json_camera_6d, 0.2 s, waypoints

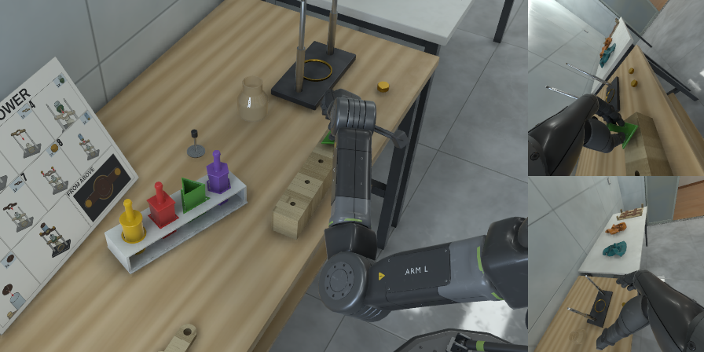R 332 -408 1226, -75 25 62, 46 -47 75, 96, tips 15 -12 123, 21 106 124, 4 106 125, -13 107 122, -28 104 102. L 148 -97 1409, -27 43 86, -29 82 -50, 7, tips 15 -33 125, 24 -56 126, 7 -54 126, -10 -40 66, -21 -39 59. Base. Camera 1800, 1 -69 -72
{"right": {"position": [0.332, -0.408, 1.226], "rotation": [-0.476, -0.849, -0.231, 0.465, -0.466, 0.753], "gripper": 0.096, "thumb": [0.015, -0.012, 0.123], "index": [0.021, 0.106, 0.124], "middle": [0.004, 0.106, 0.125], "ring": [-0.013, 0.107, 0.122], "little": [-0.028, 0.104, 0.102]}, "left": {"position": [0.148, -0.097, 1.409], "rotation": [0.919, 0.383, 0.093, -0.291, 0.818, -0.496], "gripper": 0.007, "thumb": [0.015, -0.033, 0.125], "index": [0.024, -0.056, 0.126], "middle": [0.007, -0.054, 0.126], "ring": [-0.010, -0.040, 0.066], "little": [-0.021, -0.039, 0.059]}, "base": [0.000, 0.000, 0.000]}

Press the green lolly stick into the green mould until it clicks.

{"right": {"position": [0.332, -0.408, 1.226], "rotation": [-0.476, -0.849, -0.230, 0.465, -0.465, 0.753], "gripper": 0.096, "thumb": [0.015, -0.012, 0.123], "index": [0.021, 0.106, 0.124], "middle": [0.004, 0.106, 0.125], "ring": [-0.013, 0.107, 0.122], "little": [-0.028, 0.104, 0.102]}, "left": {"position": [0.147, -0.109, 1.398], "rotation": [0.919, 0.383, 0.094, -0.290, 0.819, -0.496], "gripper": 0.000, "thumb": [0.017, -0.050, 0.119], "index": [0.022, -0.050, 0.123], "middle": [0.006, -0.047, 0.122], "ring": [-0.010, -0.040, 0.063], "little": [-0.020, -0.039, 0.056]}, "base": [0.000, 0.000, 0.000]}
